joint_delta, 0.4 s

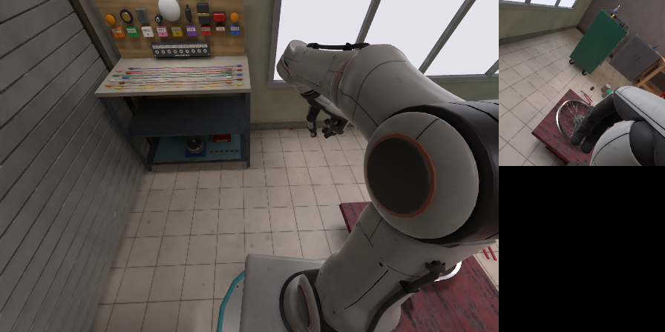R joints -11 4 106 -66 88 75, 565 -43 987, 0 -3 -100, 23 -97 2, 23, tips 21 44 177, 33 89 178, 9 89 178, -14 57 94, -30 56 85. Torso joints 406. Base. Head 5 52. Camera 16 163 1466, 61 5 -79, 9 -100 0

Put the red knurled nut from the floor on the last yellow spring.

R500501500500500500501t500499500i500500501m500500500r500500500l501500500 B630515489 E499500
